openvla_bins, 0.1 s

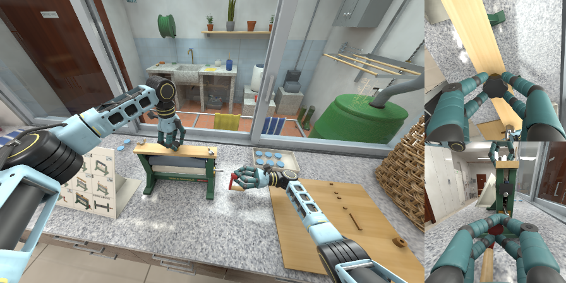R 110 156 630, -100 -5 6, 8 -66 75, 0, tips 20 3 127, 19 9 132, -19 5 129, -19 -6 129. L -154 9 571, 1 77 64, 43 -58 69, 20, tips 20 17 130, 19 -19 131, -19 -19 131, -19 21 131. Base. Camera 635, 0 -76 -65

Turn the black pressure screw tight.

128 128 128 128 128 128 0 128 128 128 128 128 128 128 128 128 128 128 128 128 128 128 128 128 128 67 128 132 128 128 125 128 128 125 128 128 131 128 128 128 128
